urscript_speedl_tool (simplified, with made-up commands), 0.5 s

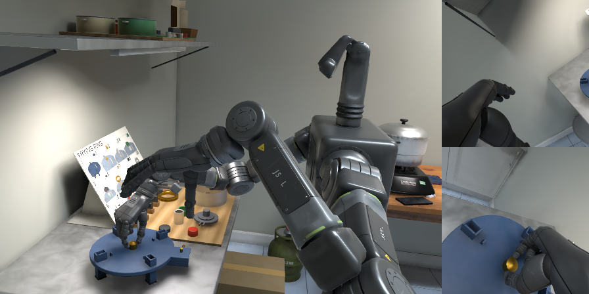R -225 575 949, 0 100 0, -63 0 -77, 14, tips 17 27 125, 15 66 125, 6 45 70, -10 41 62, -22 40 56. L -95 287 622, -29 95 5, 94 30 -15, 96, tips 15 12 123, 21 -106 124, 4 -106 125, -13 -107 122, -28 -104 102. Base. Camera 1510, 2 28 96, 100 -5 0

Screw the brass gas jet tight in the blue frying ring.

right: speedl(in_tool([0.000, 0.000, 0.000, 0.00, 0.00, 0.00]), a=5)
right: rq_move(242)
right: set_thumb([-0.035, 0.016, 0.000])
right: set_index([0.032, -0.016, -0.001])
right: set_middle([0.000, 0.000, 0.000])
right: set_ring([0.000, 0.000, 0.000])
right: set_little([0.000, 0.000, 0.000])
left: speedl(in_tool([0.000, 0.001, 0.000, 0.00, 0.00, 0.00]), a=5)
left: rq_move(0)
left: set_thumb([0.000, 0.000, 0.000])
left: set_index([0.000, 0.000, 0.000])
left: set_middle([0.000, 0.000, 0.000])
left: set_ring([0.000, 0.000, 0.000])
left: set_little([0.000, 0.000, 0.000])
set_base([0.000, 0.000, 0.000])
